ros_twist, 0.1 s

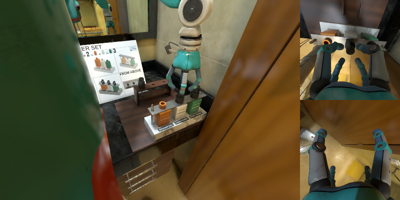R 236 -437 626, 56 -3 -83, -7 -100 0, 126, tips 0 -73 123, 72 0 123, 0 72 123, -72 0 123. L 400 308 191, 2 -1 -100, 70 71 1, 43, tips 0 29 123, 29 0 123, 0 -28 123, -28 0 123. Base. Head 58 38. Camera 121 73 407, 42 67 -62, 85 -53 0

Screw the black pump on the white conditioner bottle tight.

right_twist: {linear: {x: 0.000, y: 0.000, z: 0.000}, angular: {x: 0.00, y: 0.00, z: 0.00}}
right_gripper: {position: 0.126}
right_thumb: {thumb_x: 0.000, thumb_y: 0.000, thumb_z: 0.000}
right_index: {index_x: 0.000, index_y: 0.000, index_z: 0.000}
right_middle: {middle_x: 0.000, middle_y: 0.000, middle_z: 0.000}
right_ring: {ring_x: 0.000, ring_y: 0.000, ring_z: 0.000}
left_twist: {linear: {x: 0.009, y: 0.001, z: 0.002}, angular: {x: -0.03, y: 0.03, z: 2.10}}
left_gripper: {position: 0.043}
left_thumb: {thumb_x: 0.000, thumb_y: 0.000, thumb_z: 0.000}
left_index: {index_x: 0.000, index_y: 0.000, index_z: 0.000}
left_middle: {middle_x: 0.000, middle_y: 0.000, middle_z: 0.000}
left_ring: {ring_x: 0.000, ring_y: 0.000, ring_z: 0.000}
cmd_vel: {linear: {x: 0.000, y: 0.000}, angular: {z: 0.00}}
head: {pan: 0.00, tilt: 0.00}
